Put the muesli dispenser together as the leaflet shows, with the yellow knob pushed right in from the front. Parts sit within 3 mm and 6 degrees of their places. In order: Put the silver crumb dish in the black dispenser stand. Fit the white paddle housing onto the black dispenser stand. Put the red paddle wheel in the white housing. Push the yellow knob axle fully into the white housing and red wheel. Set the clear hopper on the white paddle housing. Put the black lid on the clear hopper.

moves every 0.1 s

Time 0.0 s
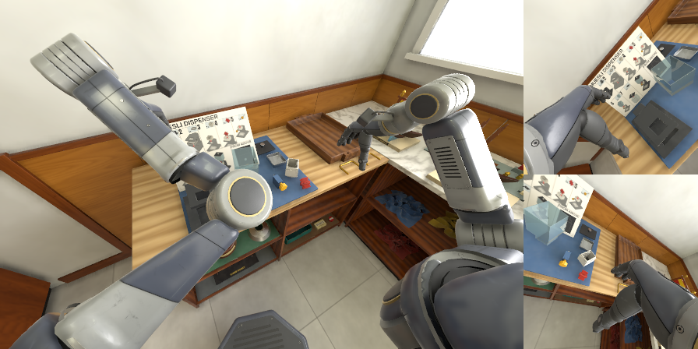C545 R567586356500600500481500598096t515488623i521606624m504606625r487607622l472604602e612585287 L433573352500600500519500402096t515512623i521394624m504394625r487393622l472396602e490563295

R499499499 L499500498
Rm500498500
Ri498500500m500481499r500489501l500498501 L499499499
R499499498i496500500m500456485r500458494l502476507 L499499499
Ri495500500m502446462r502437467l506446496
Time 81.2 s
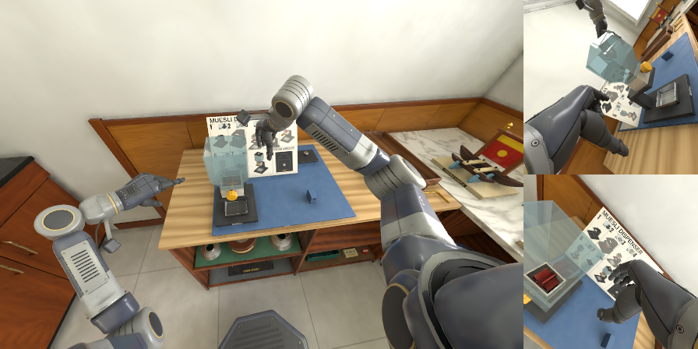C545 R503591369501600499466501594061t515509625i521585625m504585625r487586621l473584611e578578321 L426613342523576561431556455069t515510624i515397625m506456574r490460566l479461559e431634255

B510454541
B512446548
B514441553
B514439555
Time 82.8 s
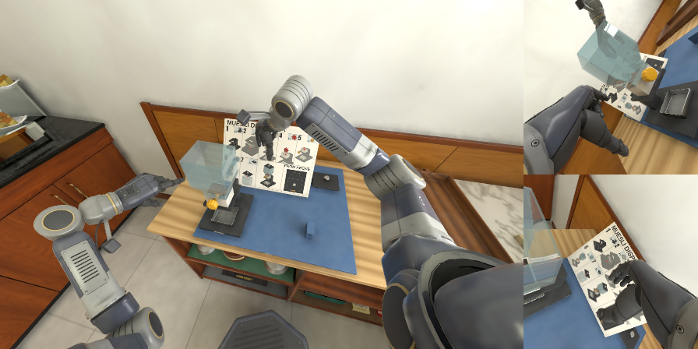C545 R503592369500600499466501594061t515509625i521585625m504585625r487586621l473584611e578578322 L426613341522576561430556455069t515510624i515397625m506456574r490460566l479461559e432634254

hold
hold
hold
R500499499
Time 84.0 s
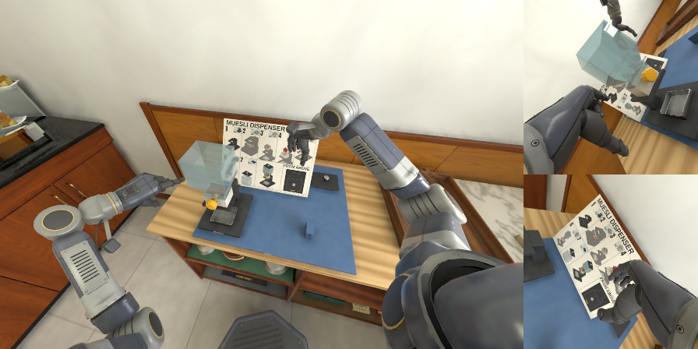C545 R534600371500600499466501594061t515509625i521585625m504585625r487586621l473584611e595587308 L426613341522576561430556455069t515510624i515397625m506456574r490460566l479461559e431634254

R559511499500498500500
R558513500500496500500e522514467
R557516503500493499500e518511470
R556520506500490499500e513510475
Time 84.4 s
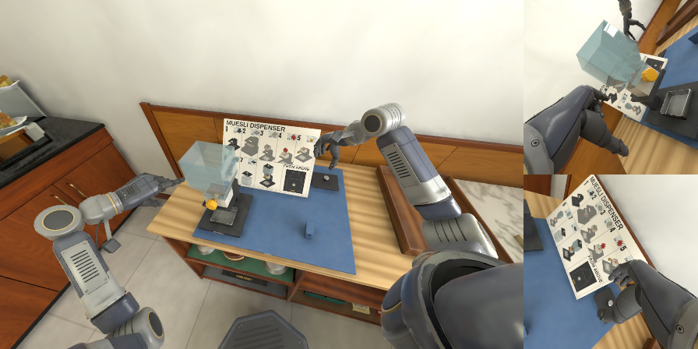C545 R559606372500600499458501591061t515509625i521585625m504585625r487586621l473584611e605594294 L426613341522576561430556455069t515510624i515397625m506456574r490460566l479461559e431634254

R551526510500488500500e506510483
R544532516501487500500e501508492
R534538522501486499500
R524543527501486499500
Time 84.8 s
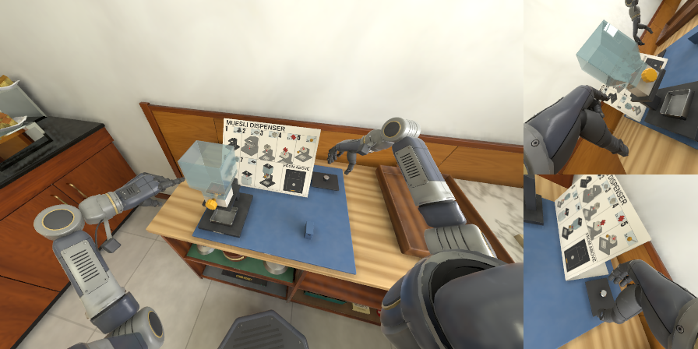C545 R577621380500600499441500581061t515509625i521585625m504585625r487586621l473584611e606597289 L426613342522576561430556455069t515510624i515397625m506456574r490460566l479461559e430634254

R513545531501487500500
R505546532501488500500
R499542530501490499500
R496535525501492499500
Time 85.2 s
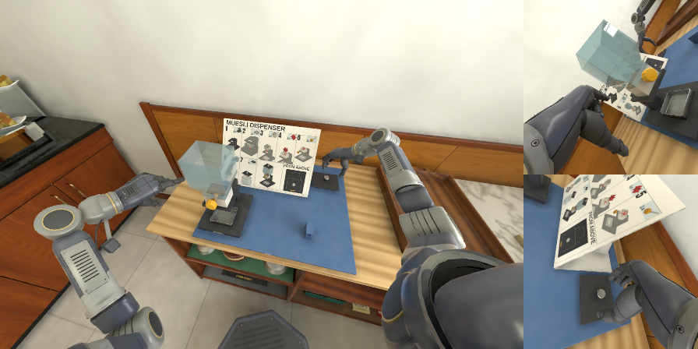C546 R579641394499600499428500570061t515509625i521585625m504585625r487586621l473584611e597597300 L426613341522576561430556455069t515510624i515397625m506456574r490460566l479461559e431634254

R496522515501495499500
R497510507501498499500
R498503502
R499500500
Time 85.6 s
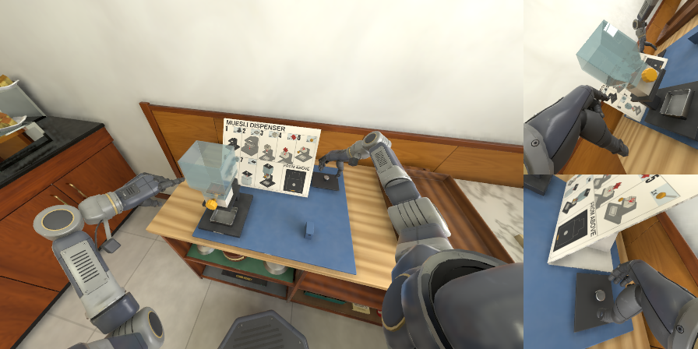C545 R578645397500600500426500568061t515509625i521585625m504585625r487586621l473584611e592596305 L426613341522576561430556455069t515510624i515397625m506456574r490460566l479461559e431634254

hold
R499499499500499500500
hold
hold
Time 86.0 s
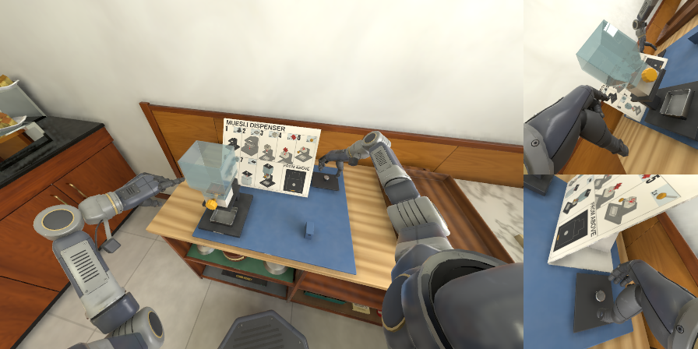C546 R578646397500600500426500567061t515509625i521585625m504585625r487586621l473584611e592596306 L426613341522576561430556455069t515510624i515397625m506456574r490460566l479461559e431634254

R499503498t500503500i500496500m500496500r500496500l499503499
R499507498t500511500i500488500m500488500r500488500l499495499
R499515498m500488500r500488500
R499520499t500510500i500488500m500487500r500488500
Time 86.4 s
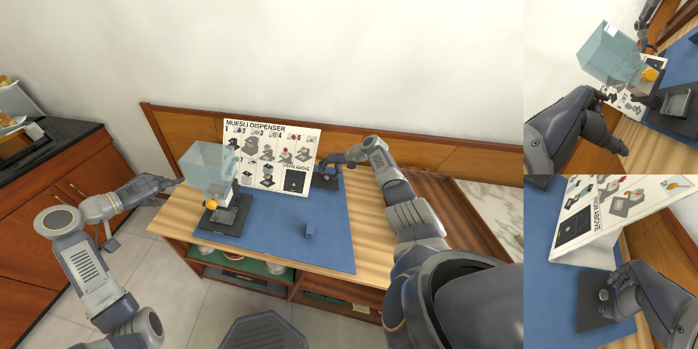C545 R578651397500600500426500567040t515518625i521574626m504573626r487574621l473578610e591597306 L426613341522576561430556455069t515510624i515397625m506456574r490460566l479461559e431634254

R499516499t500511500i500487500m500487500r500488500l500494499
R499509499t500511500i500487500m500487500r500488500l500491499
Rt500512500i500494500m500494500r500490500l500490500
R499500498t500501499i500498499m500499499r500494500l500488500
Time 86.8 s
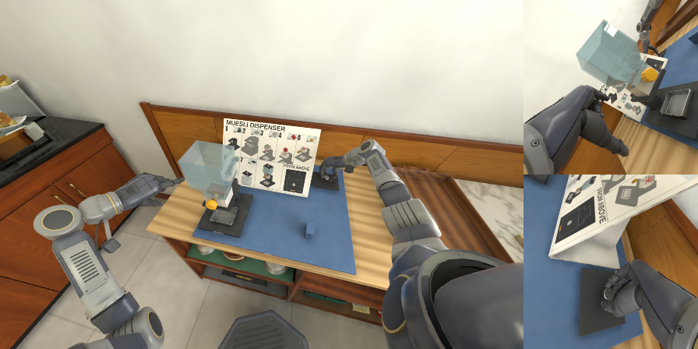C545 R578654397500600500426500567020t515528625i521563626m504562626r487560622l472568609e590598306 L426613341522576561430556455069t515510624i515397625m506456574r490460566l479461559e431634254

Rt501507497i500495498m500499498r500496500l500489500
Rt502514495i500490497m500496498
Rt502519494i500488496m500495498
Rr500499500
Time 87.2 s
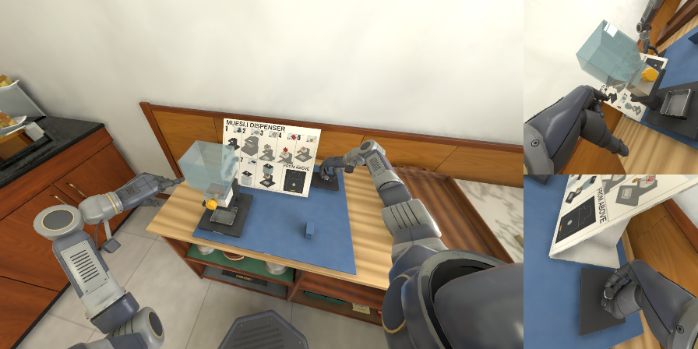C546 R578654397500600500426500567018t515529624i521563625m504561625r487558622l472559609e590599306 L426613341522576561430556455069t515510624i515397625m506456574r490460566l479461559e431634254

Rt502519494i499487496m500495498r500498500l500499500
hold
hold
R500497499m501495499 L497499500
R500494498t502512497i499490497m501497499e503496500 L491498501
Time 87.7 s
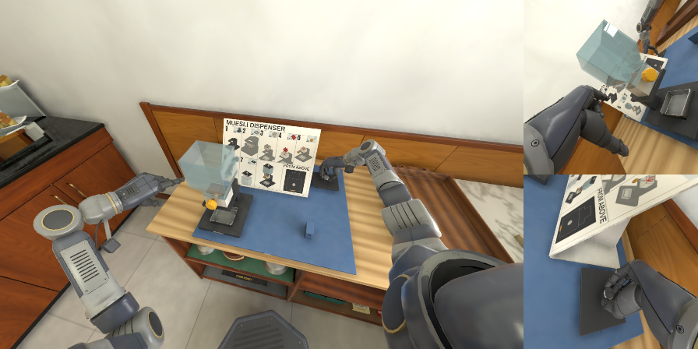C545 R578654397500600500426500567017t515529624i521563626m503560625r487556622l472558609e590598306 L426613341522576561430556455069t515510624i515397625m506456574r490460566l479461559e430634254

R501485495e508496496 L479496502
R502476490e512497491 L468491504
R504464481m500497499 L461483503
R505456473t501515496i500489497 L461474501500501500500
